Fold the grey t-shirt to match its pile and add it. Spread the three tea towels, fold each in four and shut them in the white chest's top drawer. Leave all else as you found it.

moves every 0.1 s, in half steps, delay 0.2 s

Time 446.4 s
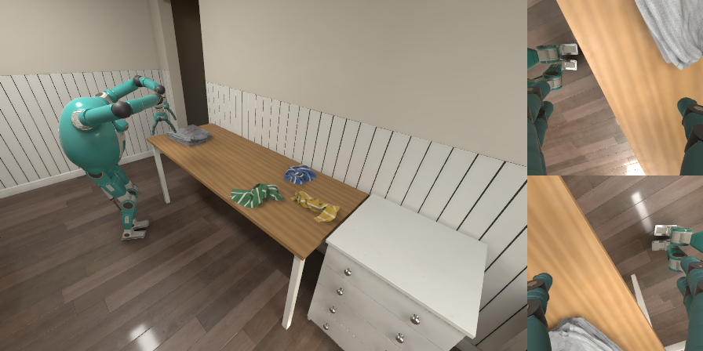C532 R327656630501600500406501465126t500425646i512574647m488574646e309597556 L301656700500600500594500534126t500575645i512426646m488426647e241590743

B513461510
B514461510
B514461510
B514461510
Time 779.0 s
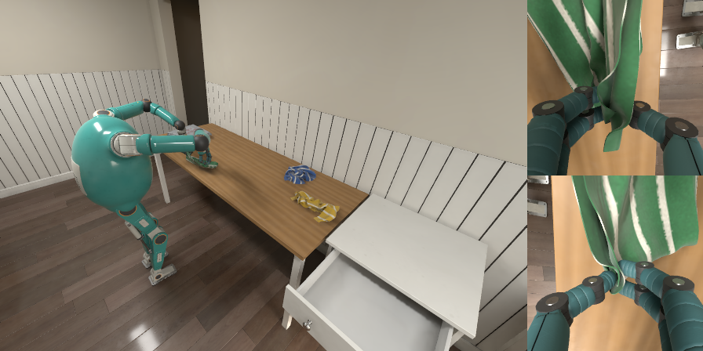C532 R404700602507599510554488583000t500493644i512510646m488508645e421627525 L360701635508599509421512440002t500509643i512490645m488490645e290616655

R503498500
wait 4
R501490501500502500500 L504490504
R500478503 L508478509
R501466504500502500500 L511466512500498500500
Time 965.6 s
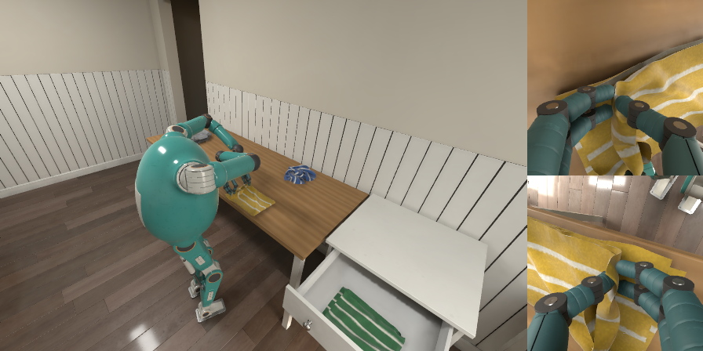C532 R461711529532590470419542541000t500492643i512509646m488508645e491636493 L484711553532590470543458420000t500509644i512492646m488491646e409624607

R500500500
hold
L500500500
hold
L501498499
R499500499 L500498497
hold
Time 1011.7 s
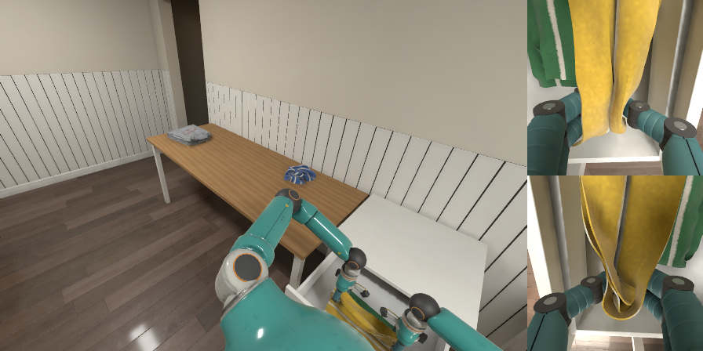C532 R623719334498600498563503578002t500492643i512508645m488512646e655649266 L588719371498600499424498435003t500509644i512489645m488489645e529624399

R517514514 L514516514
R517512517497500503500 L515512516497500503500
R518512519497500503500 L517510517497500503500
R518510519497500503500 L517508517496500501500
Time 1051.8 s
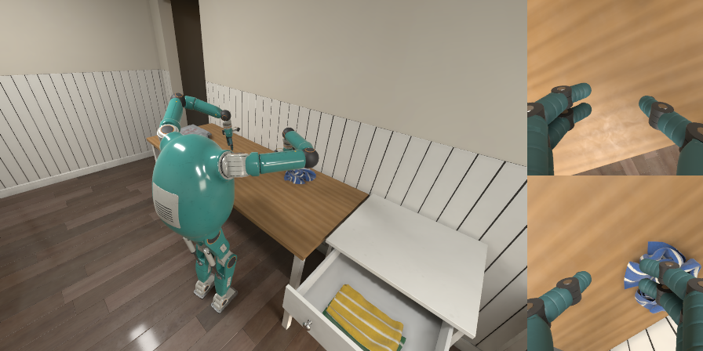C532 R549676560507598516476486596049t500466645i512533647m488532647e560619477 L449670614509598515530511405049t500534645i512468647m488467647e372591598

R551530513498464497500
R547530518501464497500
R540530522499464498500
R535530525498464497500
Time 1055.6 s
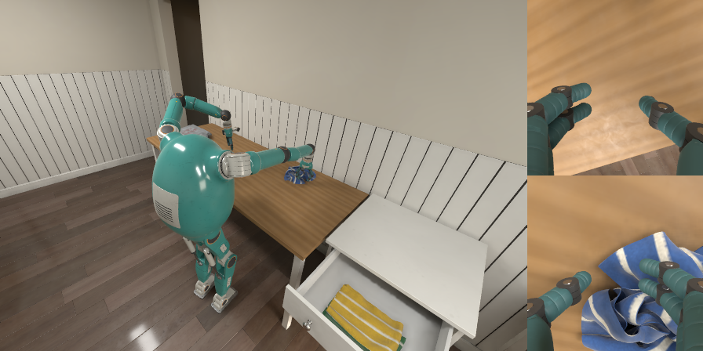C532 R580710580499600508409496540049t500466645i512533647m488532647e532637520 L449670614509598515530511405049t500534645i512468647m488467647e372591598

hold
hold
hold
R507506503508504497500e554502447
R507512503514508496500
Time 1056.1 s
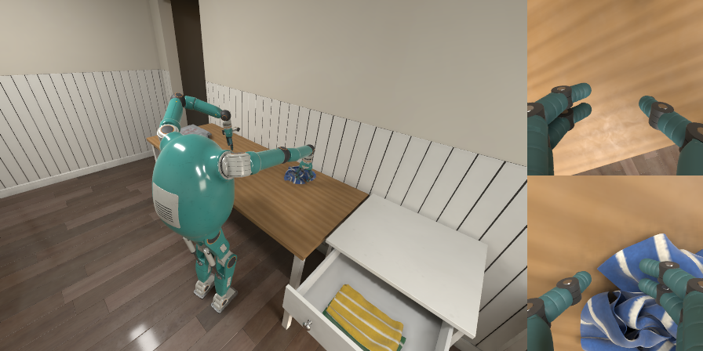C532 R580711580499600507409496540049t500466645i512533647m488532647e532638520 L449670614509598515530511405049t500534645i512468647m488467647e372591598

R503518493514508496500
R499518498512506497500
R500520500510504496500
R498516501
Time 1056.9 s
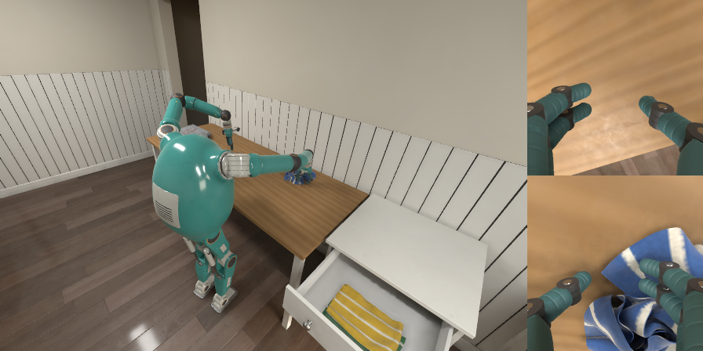C532 R581716581504598519411495545049t500466645i512533647m488532647e546640504 L449670614509598515530511405049t500534645i512468647m488467647e372590598

R500502500
R501506502
R501508502
R501506502
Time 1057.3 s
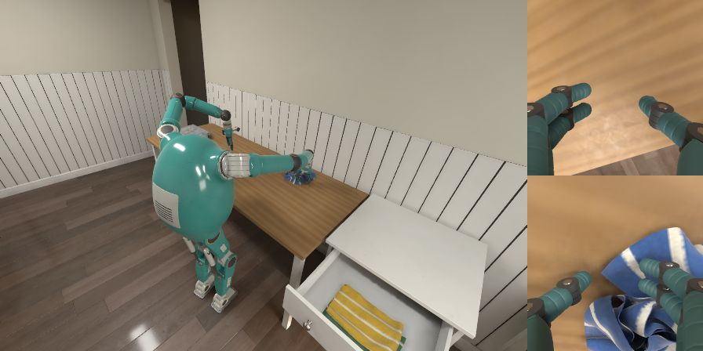C532 R581716580503598519411494545049t500466645i512533647m488532647e545640505 L449670614509598515530511405049t500534645i512468647m488467647e372590598

R501506502
R499506503
R498508501t500499500
hold
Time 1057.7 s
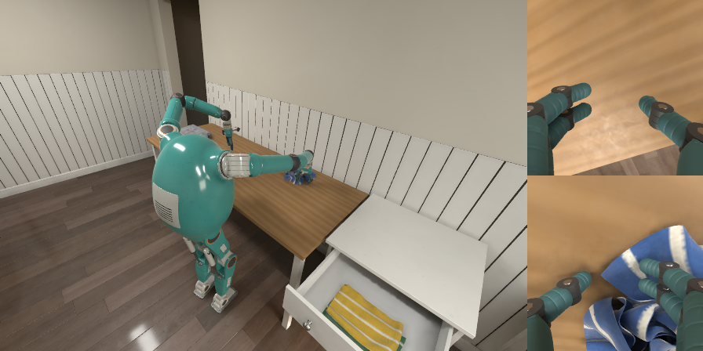C532 R581717581503598519411494545049t500466645i512533647m488532647e544641506 L448670614510598515530511405049t500534645i512468647m488467647e372590598

R500506500
hold
hold
Rt500500501i500498500m500498500
Rt500502501
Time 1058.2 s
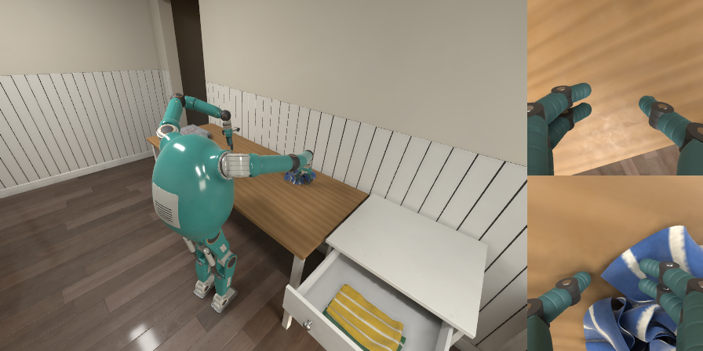C532 R581717581504598519411495545049t500466645i512532647m488532647e545641506 L448671614509598515530511405049t500534645i512468647m488467647e372591598

Rt500506499i500495499m500494499
R498506501t500511498i500492498m500491498
R497504502t500513497i500491498m500490498
Rt500510498i500492499
R496502500t500509498i500492499m500492499
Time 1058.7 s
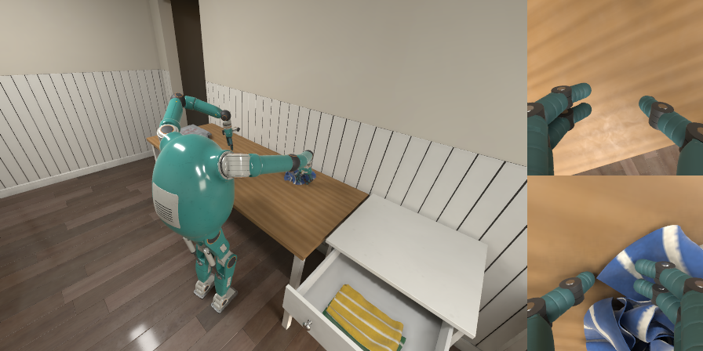C532 R581717581504598519411495545036t500473644i512527645m488525646e545641506 L449671614509598515530511405049t500534645i512468647m488467647e372591598

R498502501t500507499i500493499m500493499
R498504501t500502501i500497500m500497500
Rt500498502i500499501m500500501
R498504501t500499501i500499501m500500501
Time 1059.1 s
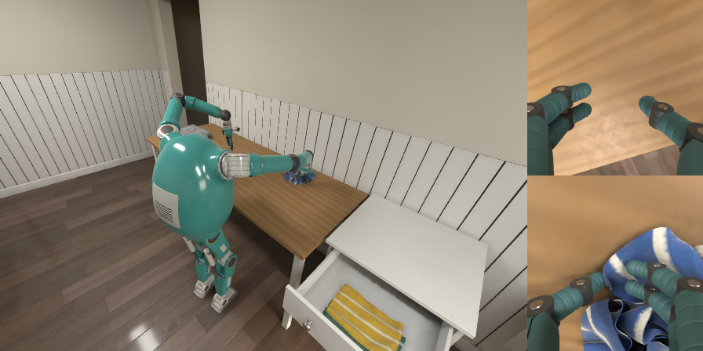C532 R580718581503598519411494545017t500484642i512518644m488516644e544641506 L448670614510598515530511405049t500534645i512468647m488467647e372590598

R498506501t500501500i500498501m500498500
Rt500503499i500497500m500496499
R498506501t500505499i500496500m500495499
R498506501t500506499i500495500m500495499
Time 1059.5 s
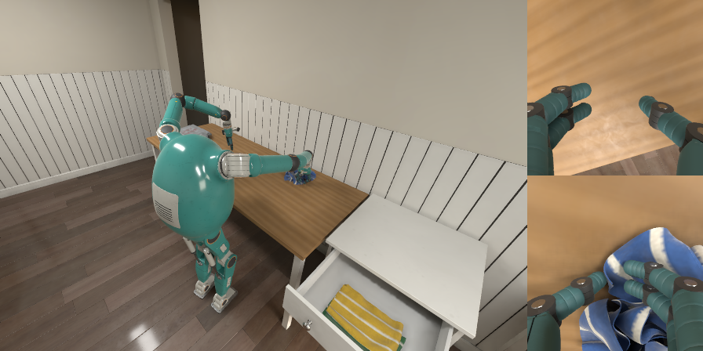C532 R579718582503598519411494545016t500483643i512516644m488516645e544641506 L448670614510598515530511405049t500534645i512468647m488467647e372590598

Rt500506499i500495500m500495499
R500506500t500505499i500495500m500495499
R500506500t500505499i500495499m500495499
R500506500t500504499i500495499
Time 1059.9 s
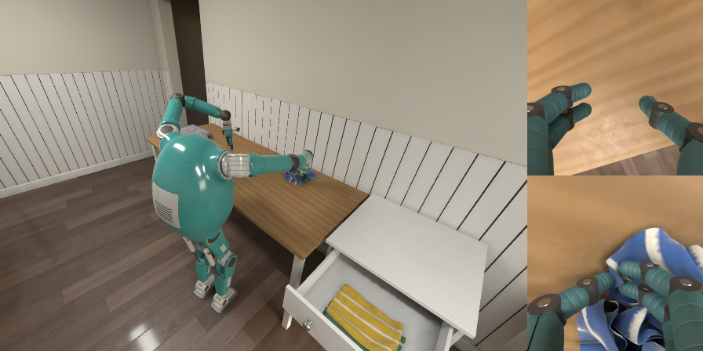C532 R579718582503598519411493545003t500490642i512511644m488510644e544641506 L448671614509598515530511405049t500534645i512468647m488467647e372590598

R500506500i500495500m500497500
R500506500t500504499m500496499
hold
Ri500496500m500495499
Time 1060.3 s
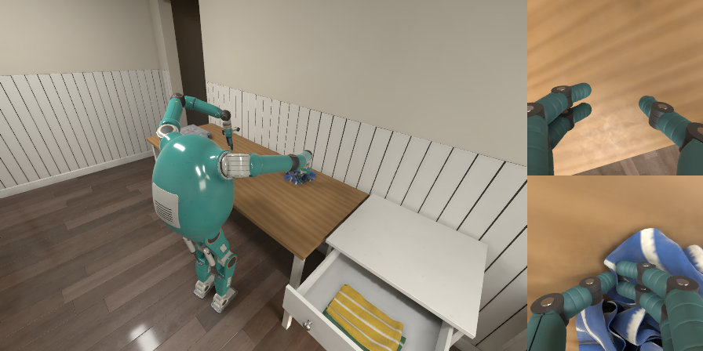C532 R578718582503598519411494545000t500491642i512509644m488508644e544641506 L448670614510598515530511405049t500534645i512468647m488467647e372590598

Rt500506498i500495499
hold
Rm500495498
Ri500495499m500494498
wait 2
R500492500i500494499 L500496500
R499482498498498497500
R496466498500496496500t500507497m500494497
R493456497500494496500t500504499i500497499m500497499 L500500500
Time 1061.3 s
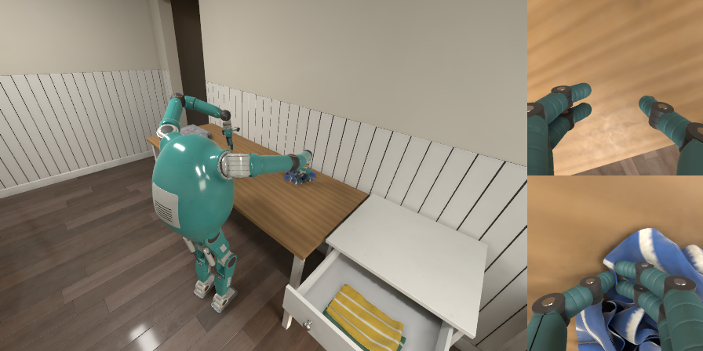C532 R578717582503598519411494545000t500491643i512508645m488507645e545640505 L448670614509598515530511405049t500534645i512468647m488467647e371590598

R491454496498494497500t500501500i500499500m500499500 L500500500
R489456498498492497500
R486456497498490497500t500502500
R483454496496490498500
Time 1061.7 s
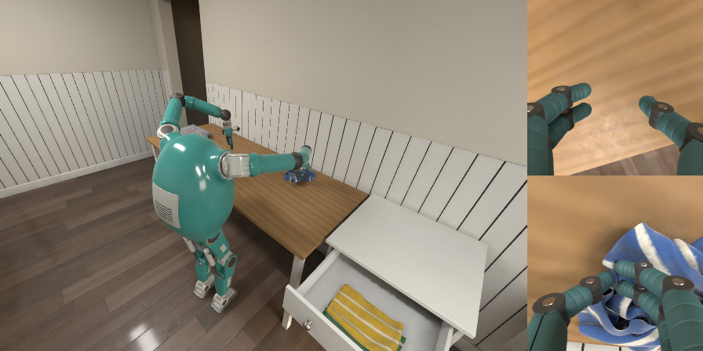C532 R577709582505598518409497542000t500491643i512508645m488507645e548636502 L448670614510598515530511405049t500534645i512468647m488467647e371590598

R481456496497490499500i500498499m500498499
R482458495497490499500i500497499
R485470495497492499500t500502499
R489478498499496498500
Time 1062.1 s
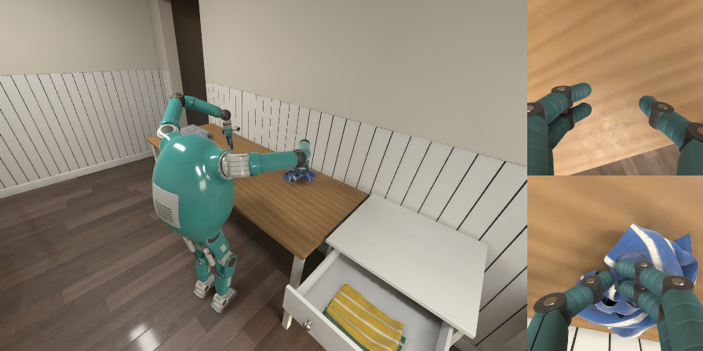C532 R574698581506598517406500535000t500491644i512509646m488508646e551630499 L448670614510598515530511405049t500534645i512468647m488467647e371590598

hold
hold
hold
hold
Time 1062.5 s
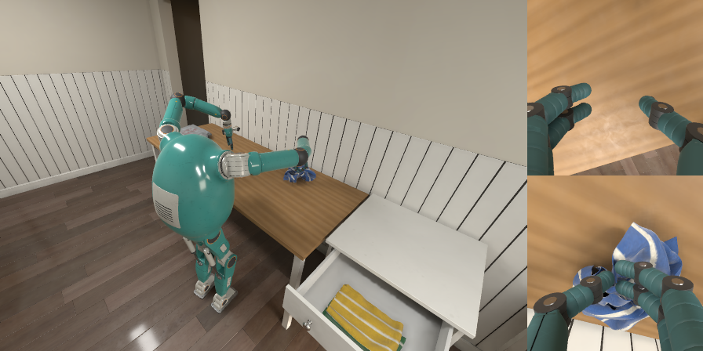C532 R571693580507598517405501531000t500491644i512508645m488507645e552627497 L448670614509598515530511405049t500534645i512468647m488467647e371590598

R494486499499494498500e502486499 L498500504499492498500
R487472499499488498500e504476495 L495500508499484498500
R482458497499484498500 L492502510496478498500
R476452496498480497500 L491506513494474499500
R473442496498478497500 L489506516494468499500
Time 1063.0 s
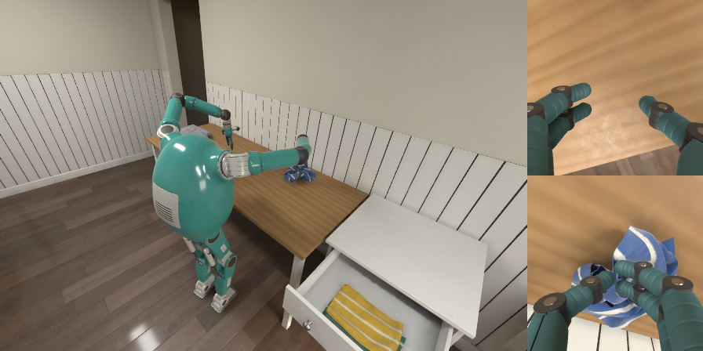C532 R570689580507598517403502526000t500491644i512508645m488507645e553623496 L448670615509598515537510408049t500534645i512468647m488467647e371590598

R472438497498476497500 L489508516493466497500
R469440496498474497500 L489508516492466498500
R467438497498474497500 L491508515492466498500
R467440497497476495500 L494508516493466497500
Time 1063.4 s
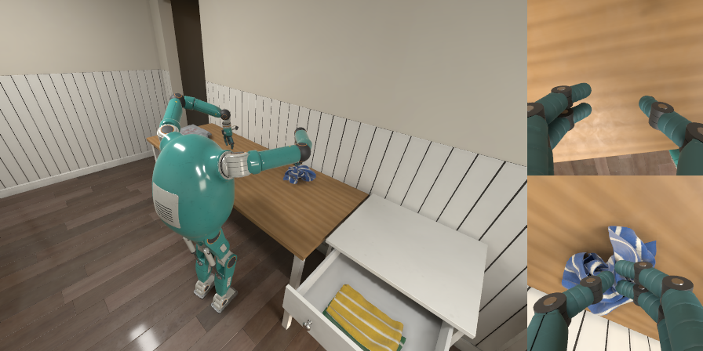C532 R564677579507598516401505509000t500491644i512508645m488507645e554617494 L446671618508599512558505419049t500534645i512468647m488467647e370592599

R468440499497476495500 L492508514493464497500
R468440499498474497500 L492508514493464497500
R466442498498476497500e494466502 L494508513494466499500e506498501
R464442499500478496500 L497508514494466499500
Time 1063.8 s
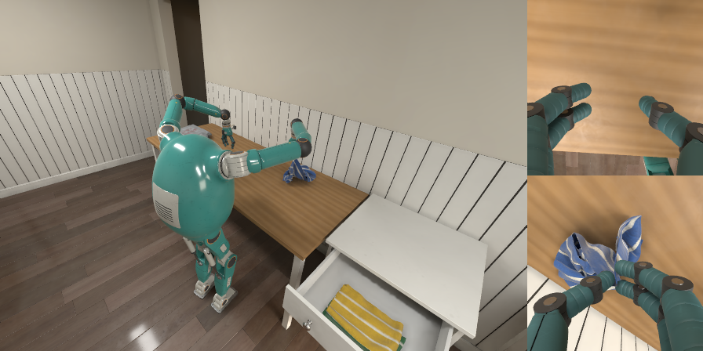C532 R557664579507598516401509490000t500491644i512508646m488507645e553611494 L444673621507599508578500437049t500534645i512468647m488467647e370593599

R464442499501478494500 L499506513496466500500
R464442499501480494500 L499508513496464500500
R462444500501480494500 L499508513496464500500
R461444501503480493500 L497508514497464502500
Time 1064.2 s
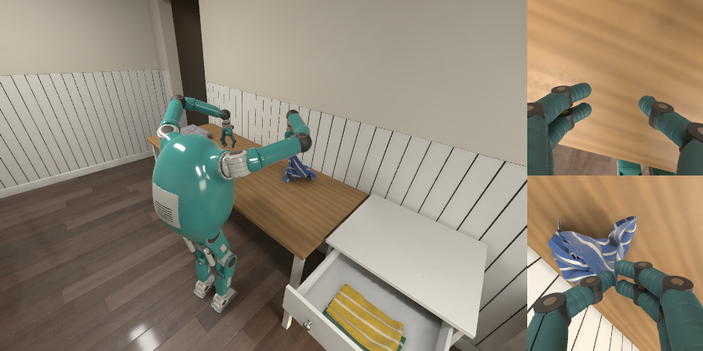C532 R549651578508598518405513473000t500491644i512508646m488507645e552604494 L443675624505600506591498459049t500534645i512468647m488467647e372593599

R460444500503480493500 L499508513497464502500
R460444500504480495500 L499508513496464500500
R459444502502480496500 L500510512497464499500
R457446504501480494500e485468510 L501510513497464499500
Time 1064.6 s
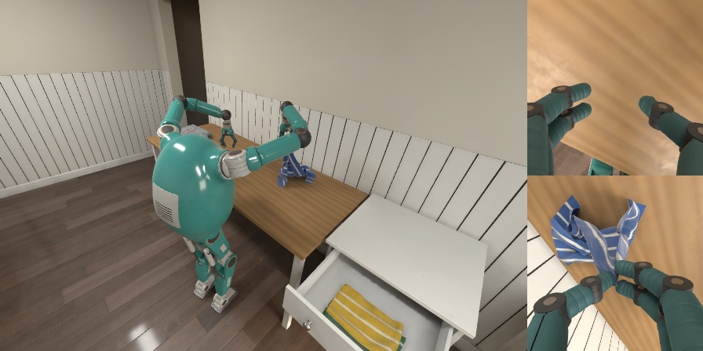C532 R541638578510597521410518460000t500491644i512508645m488507645e550599494 L443676627503600505599498486049t500534645i512468647m488467647e374594600

R457446504503480493500e482466509 L501508513496464500500
R457446504503480493500 L500508512497464502500
R457444506503480493500 L502506511498464501500
R459450507501480494500 L502512511496464500500
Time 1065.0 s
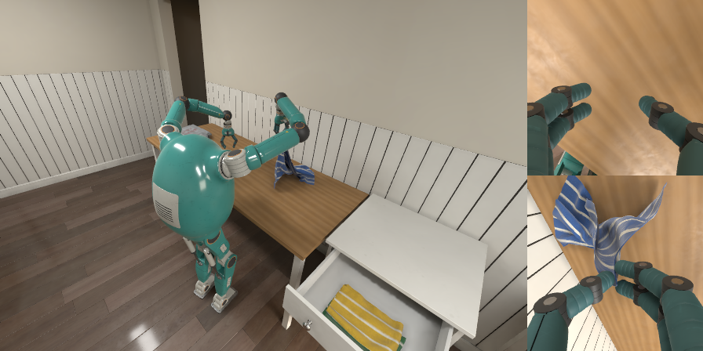C532 R531626579511596525419523447000t500491644i512508645m488507645e547592496 L443678630501600502599498514049t500534645i512468647m488467647e377595600

R458448508504482495500 L504510510496464500500
R456448509504488495500 L504508507498464501500e514496500
R456450509505494497500 L504508507500464500500
R456450509506496498500 L504508507499464498500
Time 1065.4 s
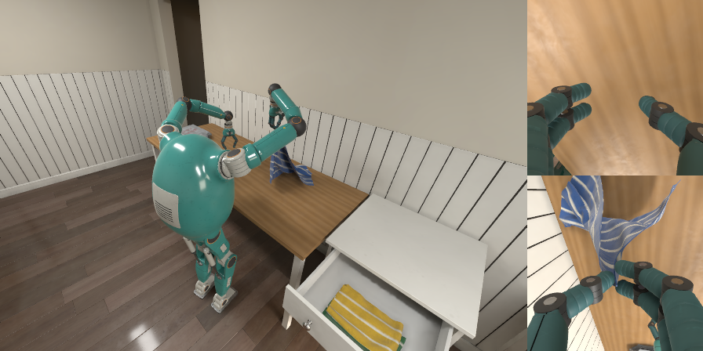C532 R523616580511595528427527437000t500491644i512508645m488507645e543588499 L443680632500600501593499537049t500534645i512468647m488467647e379597601

R454448510508496497500 L504506507499464498500
R454450513508496497500e470468512 L503510508500464500500
R454452513506496498500e466468514 L503510508500462500500
R455452515506496498500e465470515 L504510507500462500500
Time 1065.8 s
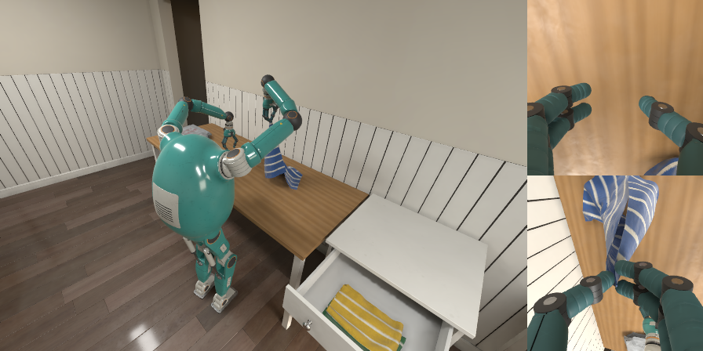C532 R512604583513593534431532436000t500491644i512508645m488507645e536581504 L444682633501600500577499564049t500534645i512468647m488467647e382597601

R453454516506496498500 L505510504500464500500
R453454516508496497500 L505510504500464500500
R453454516508496497500 L504508507500464500500
R456458516506496498500t500504499i500497499m500497499 L504506507500468500500
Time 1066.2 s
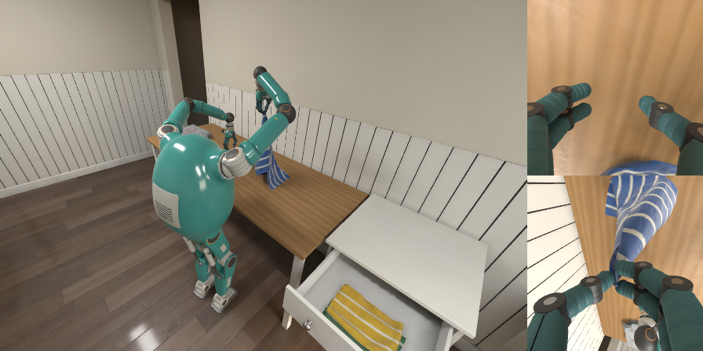C532 R502593586513592538433536435000t500491644i512508645m488507645e528575507 L445684635500600501556499583049t500534645i512468647m488467647e384597601

R462466515503498498500t500505498i500496499m500496499 L503508505500472500500
R471474511503498498500t500506497i500495498m500495498 L502506503499478498500
R479480508504498500500t500508497i500493498m500493498 L501504502499484498500
R489488505t500509496i500493497m500492497 L501502502500490500500
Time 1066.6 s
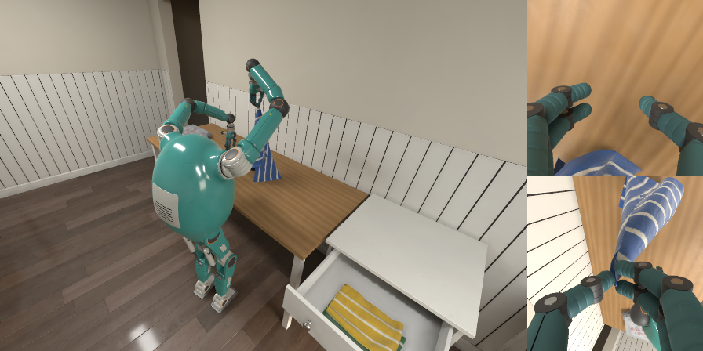C532 R494586589513590542435539435000t500491644i512508646m488507645e522571510 L446686636500600501538499593049t500534645i512468647m488467647e386598601

Rt500510496i500492497 L502500499
hold
hold
Rm500491496
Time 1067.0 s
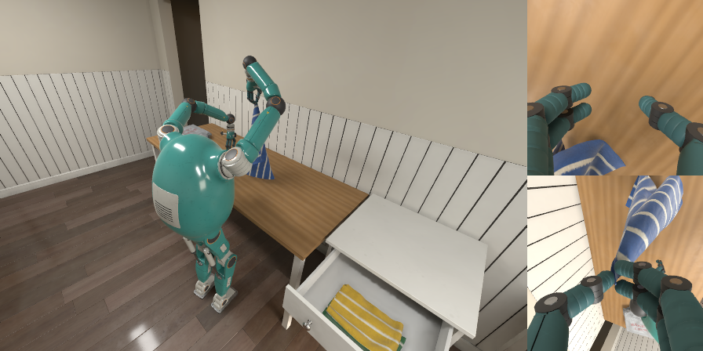C532 R491583590513589543436541435000t500491644i512507646m488507646e519570511 L446686636500600501530499595049t500534645i512468647m488467647e386598601

hold
R501500502i500491496
R502498503
hold
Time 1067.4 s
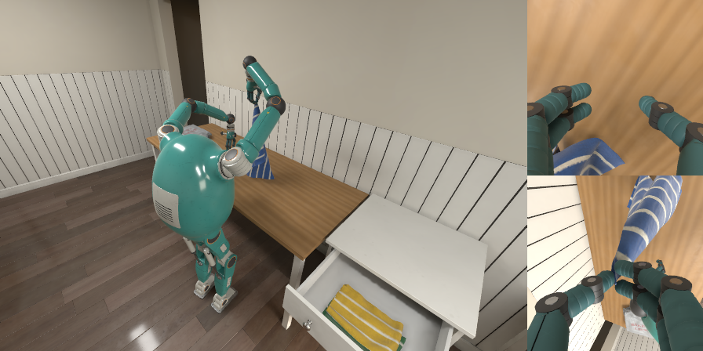C532 R491583590513589543435541435000t500491644i512508646m488507646e519570511 L446686636500600501530499595049t500534645i512468647m488467647e386598601

hold
hold
Rt500507497i500494498m500494498
Rt500503499i500497499m500497499
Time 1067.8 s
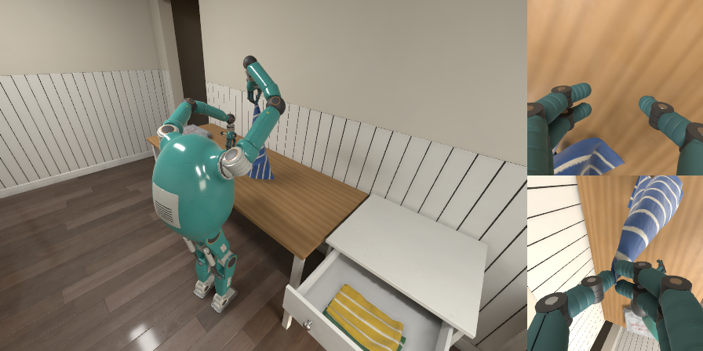C532 R491583591513589543435541435000t500491644i512507646m488507646e519570511 L446686636500600501530499595049t500534645i512468647m488467647e386598601

hold
hold
Rm500496499
hold
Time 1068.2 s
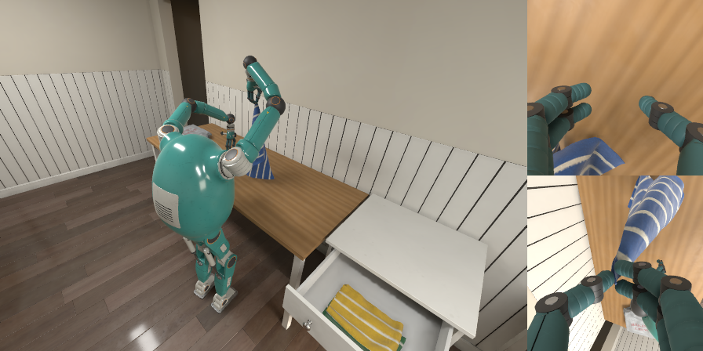C532 R491583591513589543436541435000t500491645i512507646m488507646e519570511 L446686636500600501530499595049t500534645i512468647m488467647e386598601

hold
Rt500505498
Ri500496499
hold
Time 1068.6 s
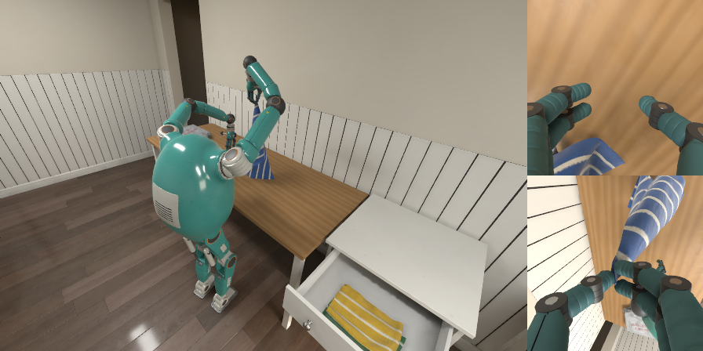C532 R491583591513589543435541435000t500491645i512507646m488506646e519570511 L446686636500600501530499595049t500534645i512468647m488467647e386598601

E500499
E500494
E500491
hold
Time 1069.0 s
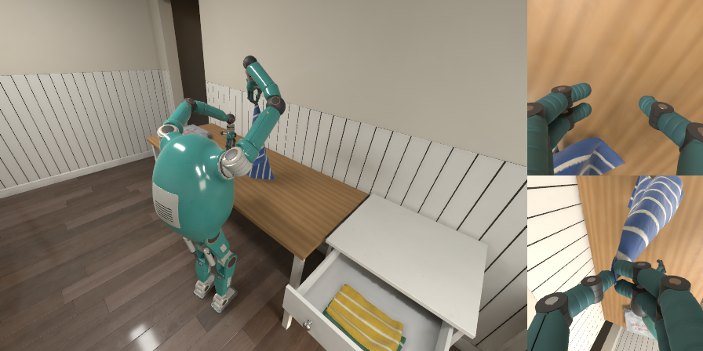C532 R491583591513589543435541435000t500491645i512507646m488507646e519570511 L446686636500600501530499595049t500534645i512468647m488467647e386598601

hold
hold
hold
hold
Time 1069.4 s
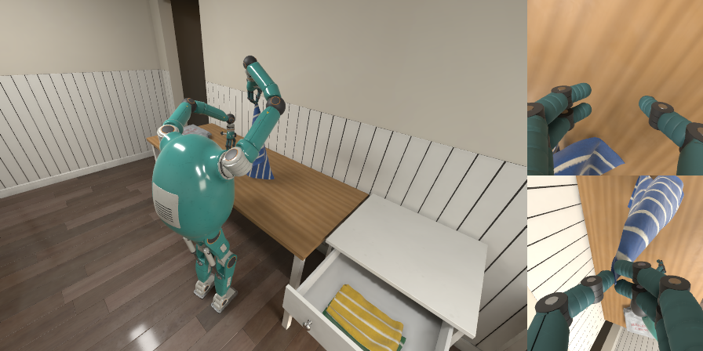C532 R491583591513589543435541435000t500491645i512507646m488507646e519570511 L446686636500600501530499595049t500534645i512468647m488467647e386598601

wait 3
R505496497502500499500
R511492491
R516486488503502498500
R517484486504502495500
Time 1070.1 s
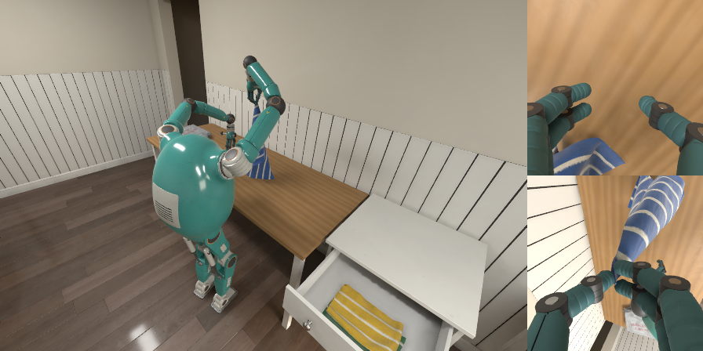C532 R492582590513589544436542436000t500491645i512507646m488507646e520570510 L446686636500600501530499595049t500534645i512468647m488467647e386598601

R517480486506500494500
R517478486507500496500
R519476485507500496500
R517476486507502496500
